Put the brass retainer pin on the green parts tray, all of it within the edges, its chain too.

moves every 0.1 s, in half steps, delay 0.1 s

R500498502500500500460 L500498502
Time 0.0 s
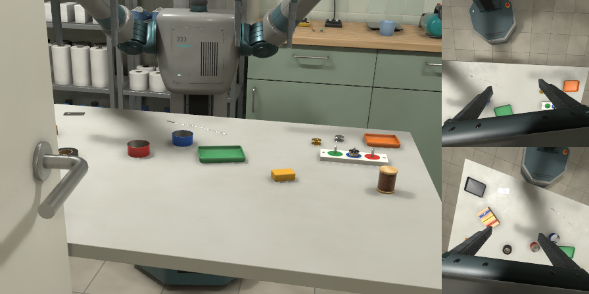C521 R415562589500600500600500502128e380516664 L529564611500600500600500502128e583512675

R504502499500504500460
R511508492500510500460
R524518477498526498460
R541530461497542496460
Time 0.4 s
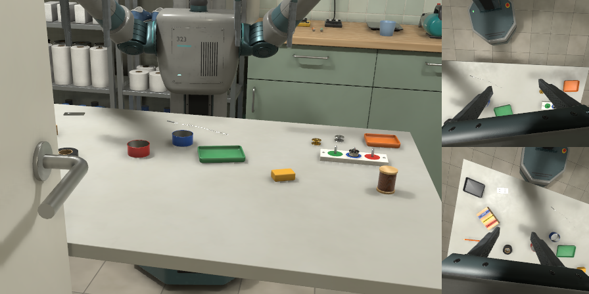C521 R416563587500600500600500497056e381516663 L529563611500600500600500502128e583512675

R558548444495558497460
R572564431495572495463
R579578423495580495500
R582586419495584495500e589548444
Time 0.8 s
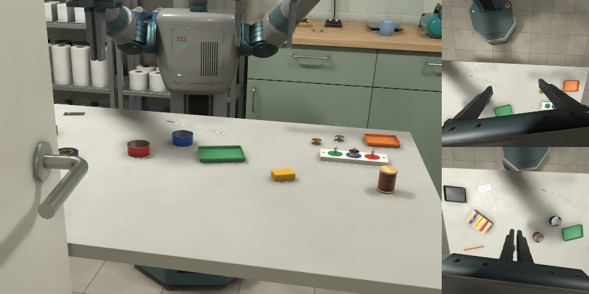C521 R427572577502600498592497461008e391521655 L529564611500600500600500502128e583512675

R582592419493584495500e588562438
R581596417493584495500
R578596419493586493500
R575594424493586493500
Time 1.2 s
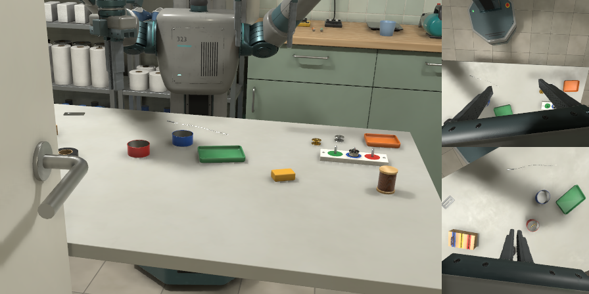C521 R440588563503600494563494423008e406531646 L529564611500600500600500502128e583512675

R566584434493582493500e589586454
R555570446493574495500e582580461
R539552460495560495500
R525536473495544497500
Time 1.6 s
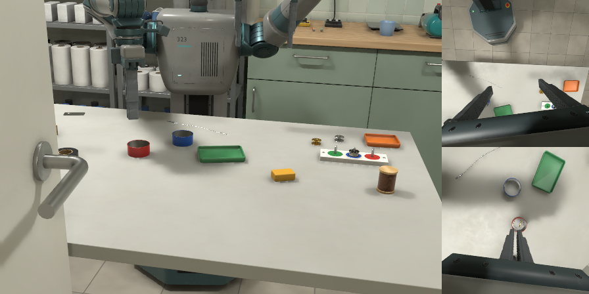C521 R450601553502600490524490403008e419543639 L529564611500600500600500502128e583512675

R515520485496526499500
R507510495
hold
hold
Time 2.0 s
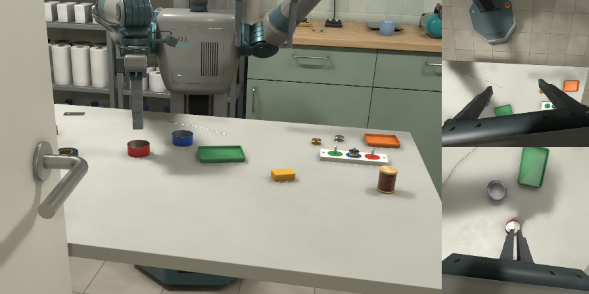C521 R452604550501599489513488402008e422546638 L529564611500600500600500502128e583512675

hold
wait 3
R497496507
hold
R497496507
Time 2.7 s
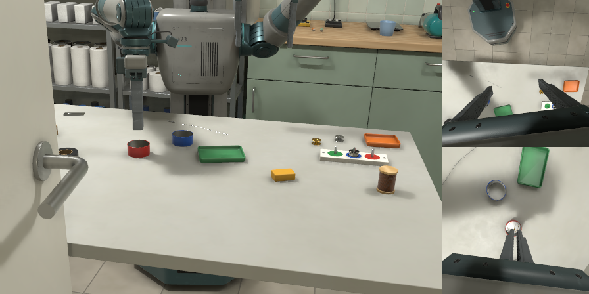C521 R452603551501599488513488402008e422545639 L529564611500600500600500502128e583512675

R497498507
hold
hold
hold
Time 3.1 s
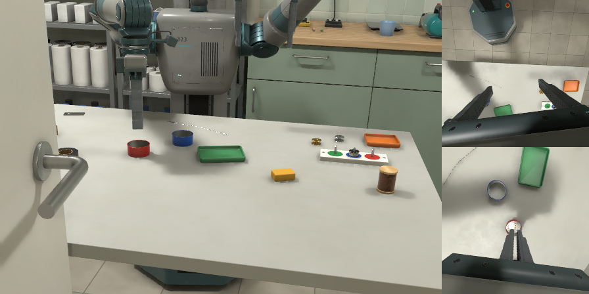C521 R452603551501599488513488402008e421545639 L529564611500600500600500502128e583512675

R499504504502500500500
R498512502
R500528502504502499500
R498542500
R498552500504500499500
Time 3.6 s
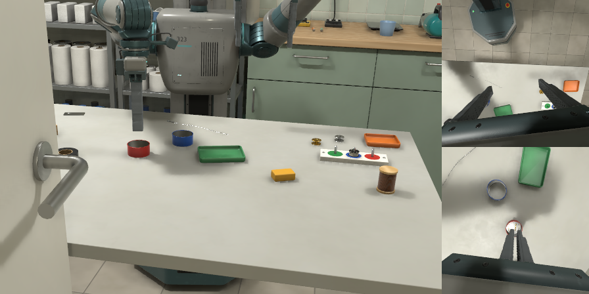C521 R452606551502599490513490401008e422548638 L529564611500600500600500502128e583512675

R498552500
R498548500502500502500
R500542500
R498534500
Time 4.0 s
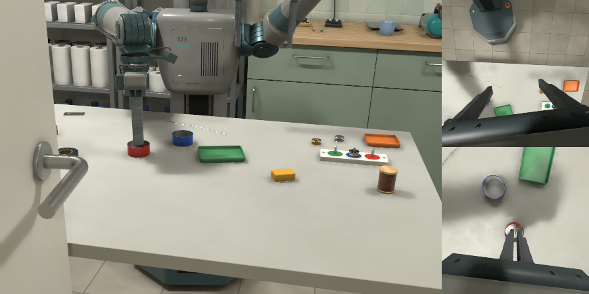C521 R452615550501600492513492401008e423553636 L529564611500600500600500502128e583512675

R498528502502500500500
R498518502
R499512504
hold
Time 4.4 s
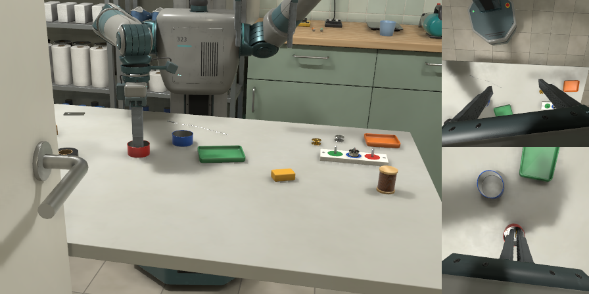C521 R452619549501600493512493401008e423555636 L529564611500600500600500502128e583512675

R499504504
hold
hold
hold
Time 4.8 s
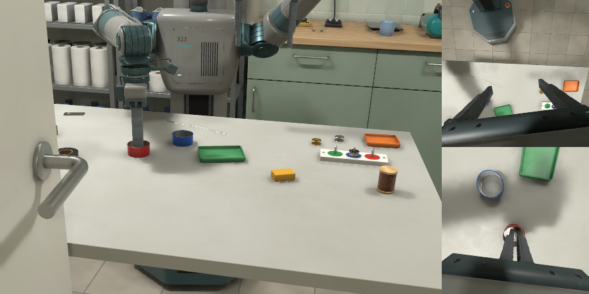C521 R452619549501600493512493401008e423556636 L529564611500600500600500502128e583512675

R499504504500500500492
hold
hold
hold
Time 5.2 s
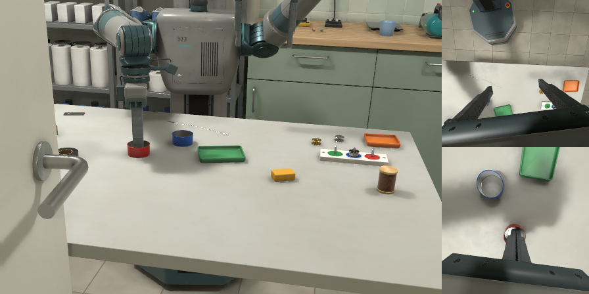C521 R452619549501600493512492401002e424556636 L529564611500600500600500502128e583512675

R499498504
R499490504498500500500
R499470504494500499500
R499444504489500498500
R497414505485500497500
R499388504483500497500
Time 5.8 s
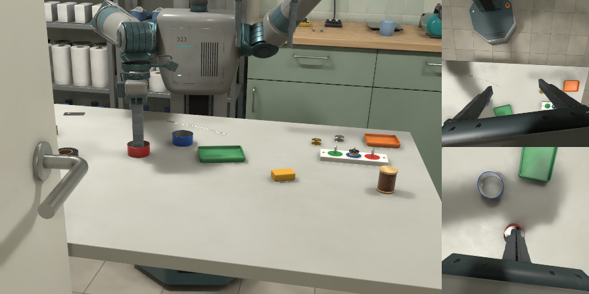C521 R452614549501599489512489401002e419549637 L529564611500600500600500502128e583512675

R499370504481500496500
R499360504479500496500e480420534
R499354504478500494500e483420538
R499352504476500494500
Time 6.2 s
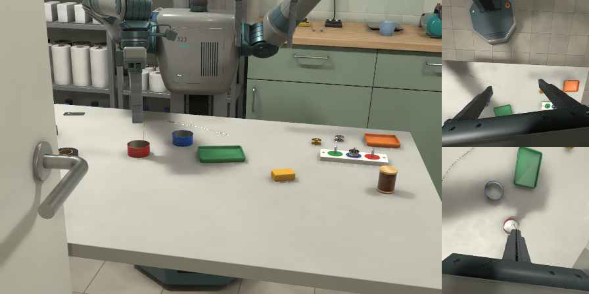C521 R452591549504597476512476404002e414535643 L529564611500600500600500502128e583512675

R499358504479498496500
R498370502479498496500
R498392502483500497500
R498422502487500498500
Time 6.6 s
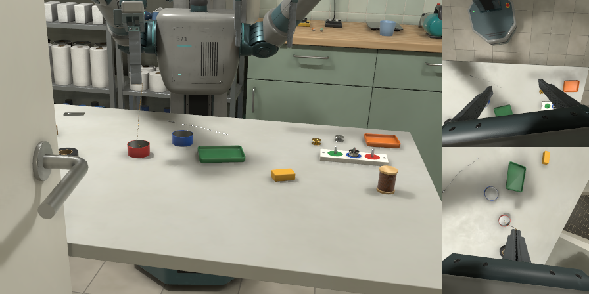C521 R452571550506594466512466407002e412524649 L529564611500600500600500502128e583512675

R499450504
R498474502496500499500
hold
R498496502
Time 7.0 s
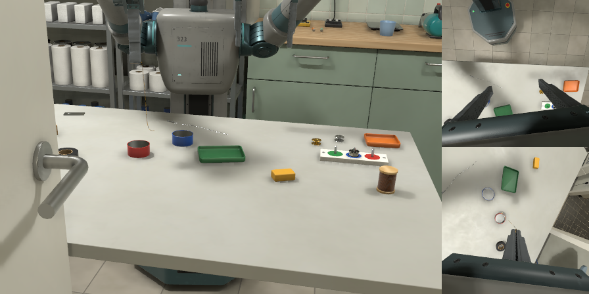C521 R452563550507592462512462408002e413522650 L529564611500600500600500502128e583512675

hold
hold
hold
hold
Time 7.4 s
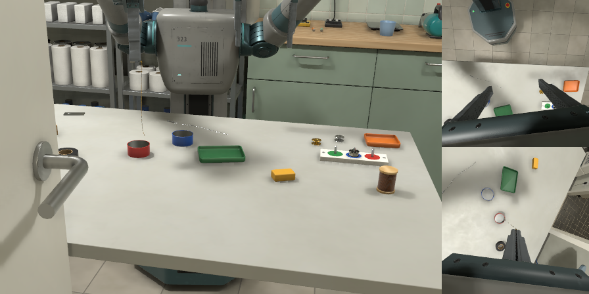C521 R452563550507592462511462408002e412522650 L529564611500600500600500502128e583512675

hold
hold
hold
hold
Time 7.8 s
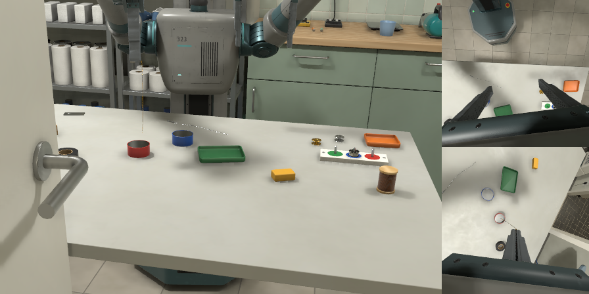C521 R452563550507592462511462408002e412522650 L529564611500600500600500502128e583512675

hold
hold
hold
hold
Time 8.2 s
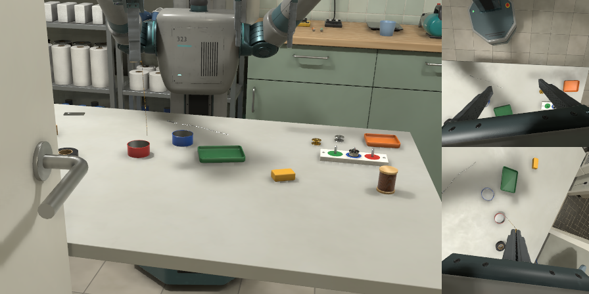C521 R452563550507592462511462408002e412522650 L529564611500600500600500502128e583512675

hold
hold
hold
hold
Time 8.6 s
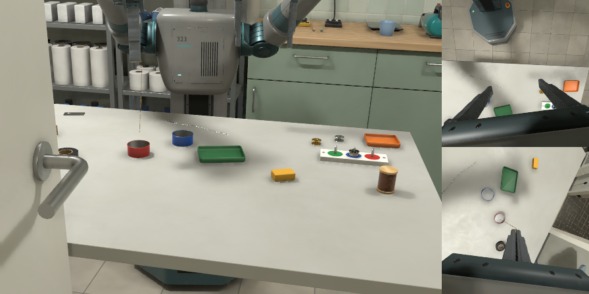C521 R452563550507592462511462408002e412522650 L529564611500600500600500502128e583512675

hold
hold
hold
hold
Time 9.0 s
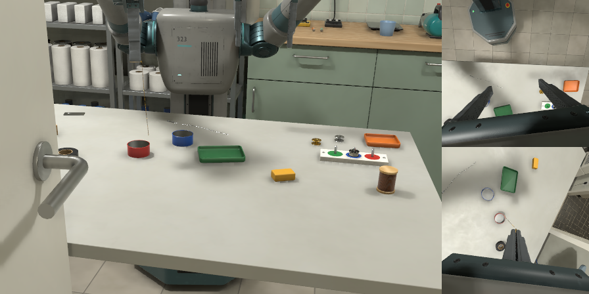C521 R452563550507592462511462408002e412522650 L529564611500600500600500502128e583512675

hold
hold
hold
hold
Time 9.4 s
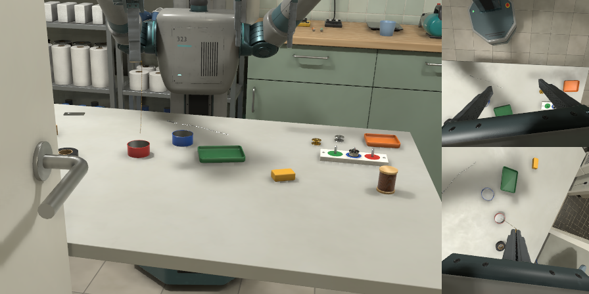C521 R452563550507592462511462408002e412522650 L529564611500600500600500502128e583512675

hold
hold
hold
hold
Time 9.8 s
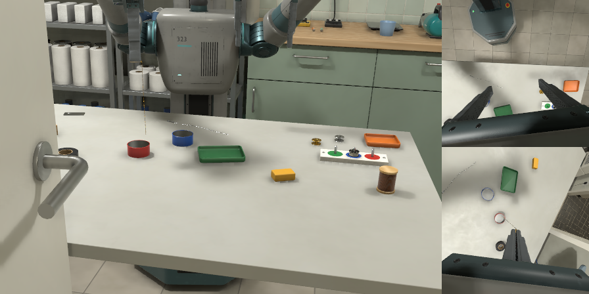C521 R452563550507592462511462408002e412522650 L529564611500600500600500502128e583512675

hold
hold
hold
hold
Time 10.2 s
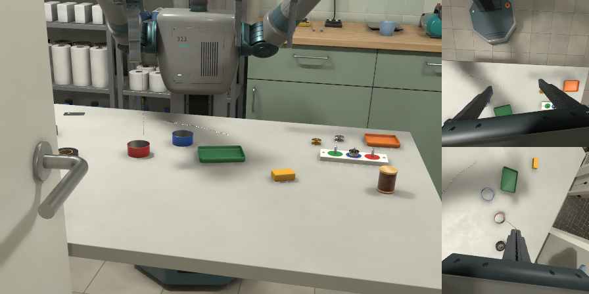C521 R452563550507592462511462408002e412522650 L529564611500600500600500502128e583512675

hold
hold
hold
hold
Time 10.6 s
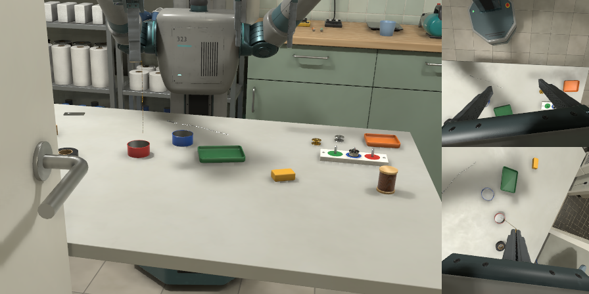C521 R452563550507592462511462408002e412522650 L529564611500600500600500502128e583512675

hold
hold
hold
hold
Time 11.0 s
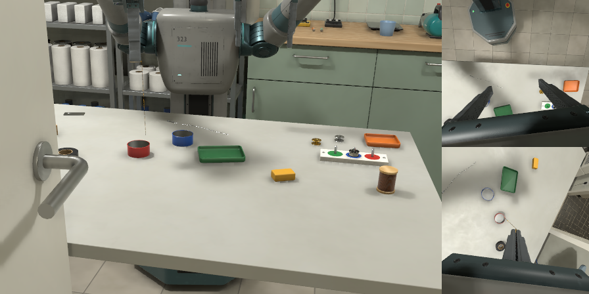C521 R452563550507592462511462408002e412522650 L529564611500600500600500502128e583512675

hold
hold
hold
hold
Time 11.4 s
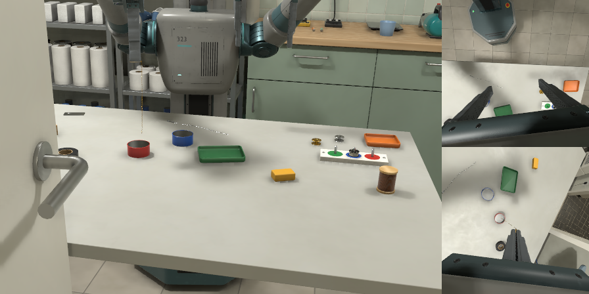C521 R452563550507592462511462408002e412522650 L529564611500600500600500502128e583512675

hold
hold
hold
hold
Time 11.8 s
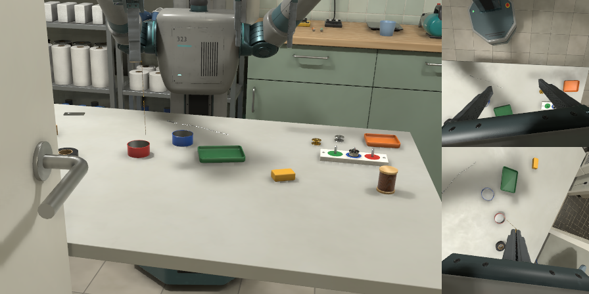C521 R452563550507592462511462408002e412522650 L529564611500600500600500502128e583512675

hold
hold
hold
hold
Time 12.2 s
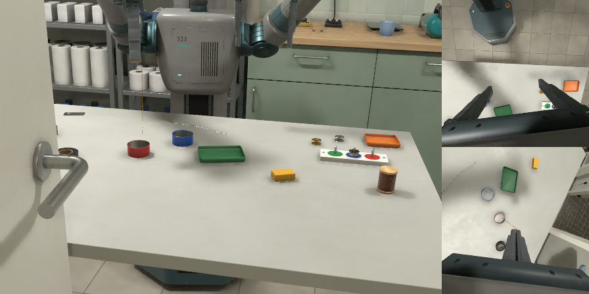C521 R452563550507592462511462408002e412522650 L529564611500600500600500502128e583512675

hold
hold
hold
hold
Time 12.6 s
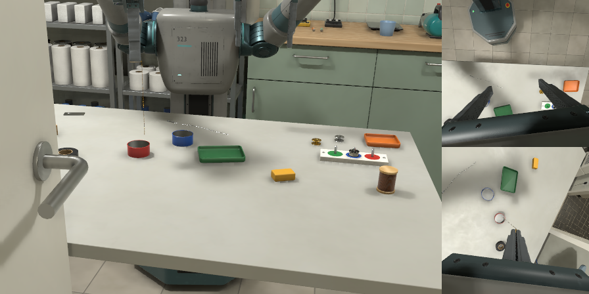C521 R452563550507592462511462408002e412522650 L529564611500600500600500502128e583512675

hold
R505498503
R513498504498500498500
R529498504
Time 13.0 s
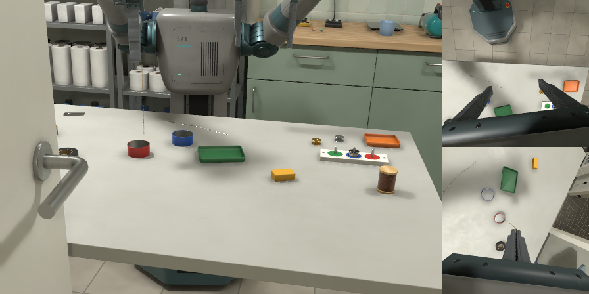C521 R452563550507592462511462408002e413522650 L529564611500600500600500502128e583512675

R547498503495500497500
R568498503493498493500
R586500503492498491500
R607498503490498490500
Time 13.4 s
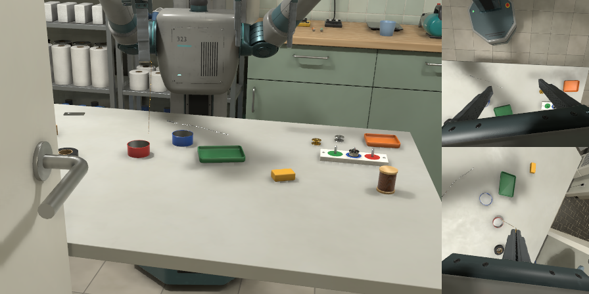C521 R460563550509591460511459410002e416522650 L529564611500600500600500502128e583512675

R623498504489498488500
R631498503487498486500e567508499
R627500503487498486500e569506499
R615500504489498488500
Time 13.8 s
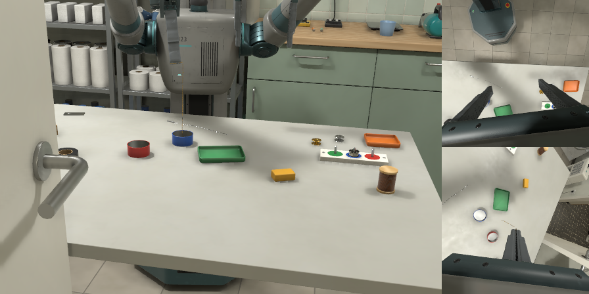C521 R480563549515588455509453412002e426522651 L529564611500600500600500502128e583512675

R599506505492498489500
R578524503
R560546502
R539572502502498500500
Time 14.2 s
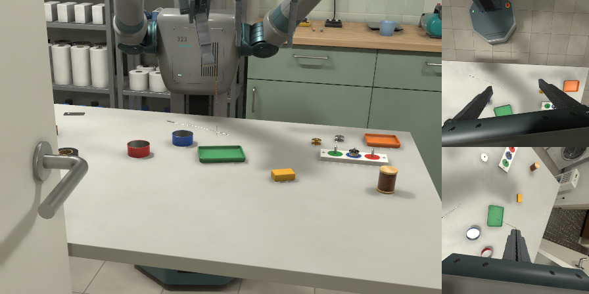C521 R497565550520585451507449414002e434524650 L529564611500600500600500502128e583512675

R523592504508498500500
R509608502513500504500
R500614502515500505500
R496618503518500509500
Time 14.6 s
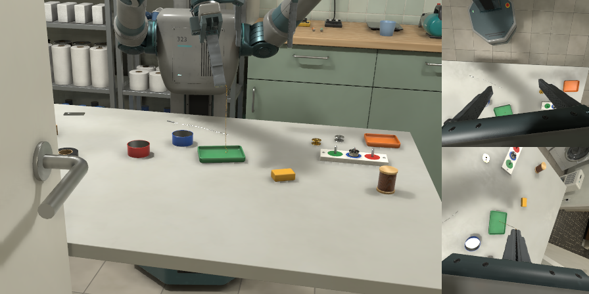C521 R501581549519587455508453412002e436531646 L529564611500600500600500502128e583512675

R493616504518500509500
R489612504520500508500
R485606505518500509500
R481594506518500509500
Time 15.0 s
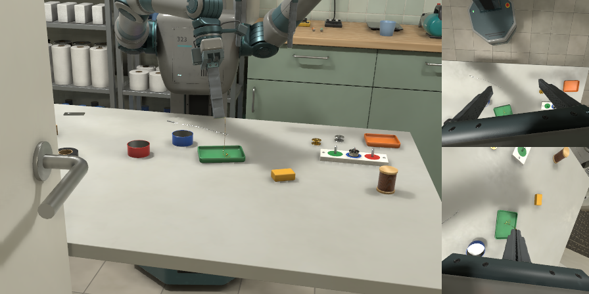C521 R500600549515592465510463408002e440543642 L529564611500600500600500502128e583512675

R479580506516500509500
R479566506514500507500
R483552505509502506500
R487538505
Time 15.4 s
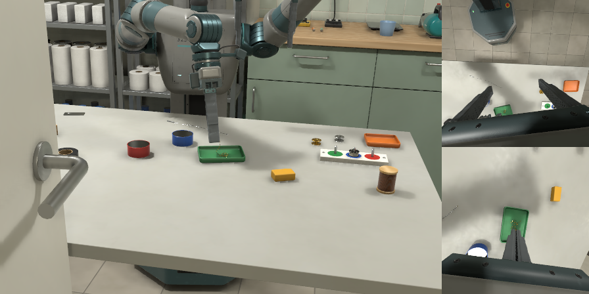C521 R497613550511596474512472405002e444552640 L529564611500600500600500502128e583512675

R491524506504500501500
R495512505
hold
hold
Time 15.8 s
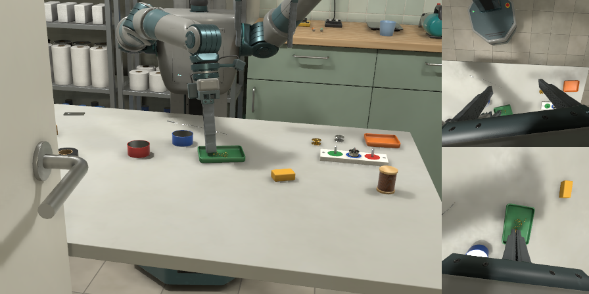C521 R496618550510597476512475404002e444555639 L529564611500600500600500502128e583512675

hold
R497496505500500500513
R497494505
R497488507
